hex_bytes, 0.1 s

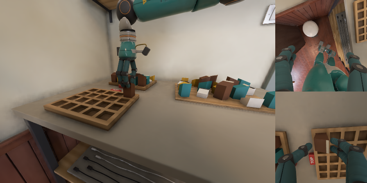R -35 93 372, -1 100 0, -37 0 -93, 46, tips 0 -32 146, 12 31 147, -12 31 147. L -285 -97 -8, -1 100 1, 67 0 74, 126, tips 0 75 145, 12 -74 147, -12 -74 147. Base. Head -26 20. Camera 976, 0 34 94, 100 0 0

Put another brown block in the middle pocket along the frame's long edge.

85E7BB7388017FF7E5A13800800800800800800800800800800800800800800800000800800800800800800800800800800800800800800
